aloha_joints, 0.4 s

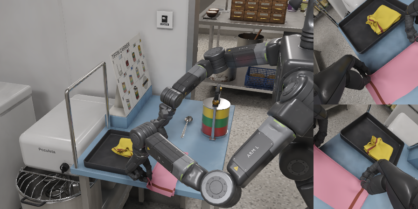R joints 72 20 -97 83 -118 62 -113, 470 -10 851, -37 9 -92, 93 12 -36, 0, tips 16 40 124, 24 52 125, 5 49 125, -10 43 56, -22 42 51. L joints 36 29 -36 87 46 -86 26, 471 186 851, -44 -11 -89, -89 15 42, 0, tips 16 -41 123, 24 -54 125, 6 -52 124, -10 -43 56, -22 -42 51. Torso joints 368. Base. Camera 160 1109 1642, 26 -85 -45, -96 -29 0
[0.629, 0.514, -0.632, 1.513, 0.811, -1.509, 0.451, 0.00, 0.016, -0.041, 0.123, 0.024, -0.054, 0.125, 0.006, -0.052, 0.124, -0.010, -0.043, 0.056, -0.022, -0.042, 0.051, 1.255, 0.345, -1.685, 1.448, -2.058, 1.083, -1.967, 0.00, 0.016, 0.040, 0.124, 0.024, 0.052, 0.125, 0.005, 0.049, 0.125, -0.010, 0.043, 0.056, -0.022, 0.042, 0.051, 0.368, 0.000, 0.000, 0.000]

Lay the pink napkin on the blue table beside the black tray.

[0.639, 0.503, -0.636, 1.474, 0.813, -1.496, 0.428, 0.00, 0.017, -0.052, 0.119, 0.022, -0.047, 0.122, 0.006, -0.048, 0.122, -0.010, -0.044, 0.056, -0.022, -0.042, 0.051, 1.247, 0.329, -1.683, 1.401, -2.040, 1.072, -1.999, 0.00, 0.016, 0.052, 0.119, 0.022, 0.045, 0.123, 0.006, 0.043, 0.122, -0.010, 0.043, 0.056, -0.022, 0.042, 0.051, 0.368, 0.000, 0.000, 0.000]
